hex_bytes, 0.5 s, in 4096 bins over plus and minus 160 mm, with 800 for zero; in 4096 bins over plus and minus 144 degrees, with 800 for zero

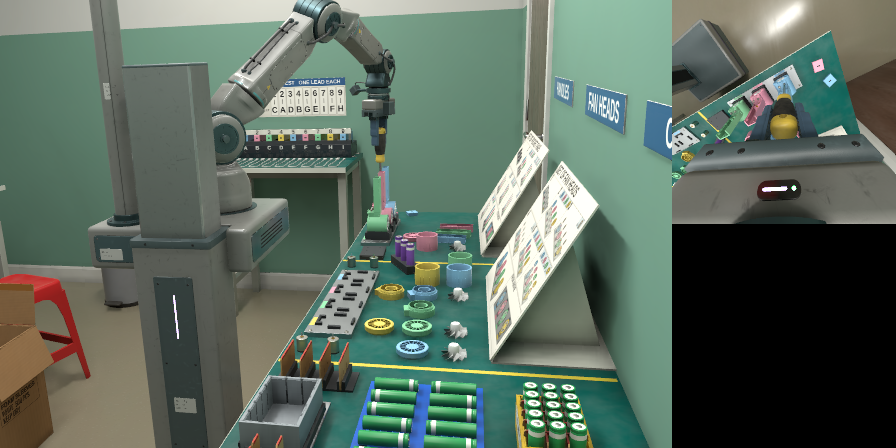R 117 230 1891, -1 100 1, 58 0 81, 31. Base. Camera 1285, -1 24 97, 100 4 0

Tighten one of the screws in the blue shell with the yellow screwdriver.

7EF8227FF7FB800B66FF6800800800
